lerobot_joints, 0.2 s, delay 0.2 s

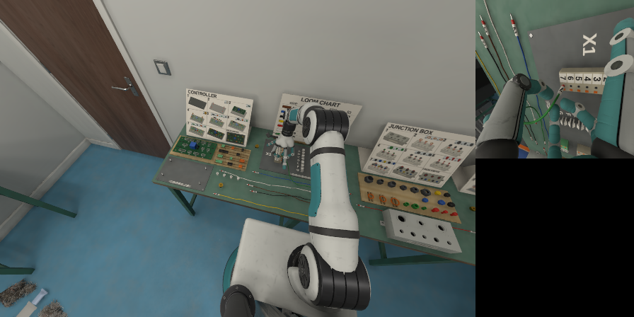R joints -9 65 68 2 67 70, 622 103 922, -35 -2 -94, 45 -88 -15, 18, tips 0 -17 133, 113 -37 129, 10 14 133, -10 14 133, -111 -36 131. Torso joints 827. Base. Camera 12 205 1760, 53 14 -83, 25 -97 0
{"j1.pos": -9.3, "j2.pos": 65.0, "j3.pos": 68.3, "j4.pos": 2.3, "j5.pos": 67.1, "j6.pos": 69.8, "grip.pos": 11, "thumb_x.pos": 0.0, "thumb_y.pos": -16.7, "thumb_z.pos": 132.9, "index_x.pos": 112.8, "index_y.pos": -36.8, "index_z.pos": 129.0, "middle_x.pos": 10.2, "middle_y.pos": 13.8, "middle_z.pos": 133.2, "ring_x.pos": -10.3, "ring_y.pos": 13.6, "ring_z.pos": 132.7, "little_x.pos": -111.4, "little_y.pos": -36.1, "little_z.pos": 130.6, "t1.pos": 826.8, "forward.pos": 0.0, "left.pos": 0.0, "turn_left.pos": 0.0}

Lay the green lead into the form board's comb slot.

{"j1.pos": -9.6, "j2.pos": 60.2, "j3.pos": 74.5, "j4.pos": 1.8, "j5.pos": 61.7, "j6.pos": 70.4, "grip.pos": 11, "thumb_x.pos": 0.0, "thumb_y.pos": -16.6, "thumb_z.pos": 133.0, "index_x.pos": 112.4, "index_y.pos": -36.9, "index_z.pos": 129.3, "middle_x.pos": 10.1, "middle_y.pos": 13.6, "middle_z.pos": 133.2, "ring_x.pos": -10.3, "ring_y.pos": 13.4, "ring_z.pos": 132.8, "little_x.pos": -113.1, "little_y.pos": -36.8, "little_z.pos": 129.4, "t1.pos": 827.1, "forward.pos": -0.1, "left.pos": -0.2, "turn_left.pos": 0.0}
